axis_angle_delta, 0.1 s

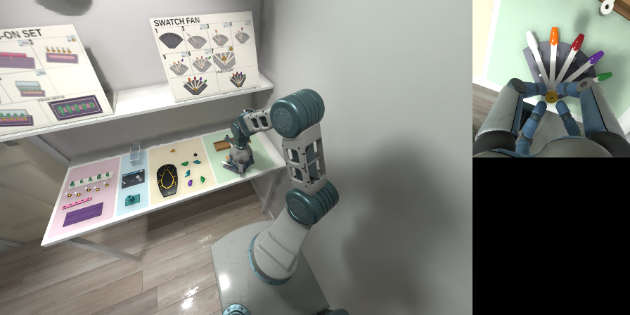R 487 -35 40, 0 0 -100, -29 -96 0, 33, tips 0 -26 158, 27 0 157, 0 26 158, -26 0 157. Base. Camera 13 140 727, 61 -19 -77, -30 -95 0

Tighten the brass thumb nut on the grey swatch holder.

position: 0.0 0.0 0.1; rotation: 0.01 0.10 1.00 0.1; gripper: 3.5; thumb: 0.0 -0.2 0.0; index: 0.1 0.0 0.0; middle: 0.0 0.3 0.0; ring: -0.3 0.0 0.0
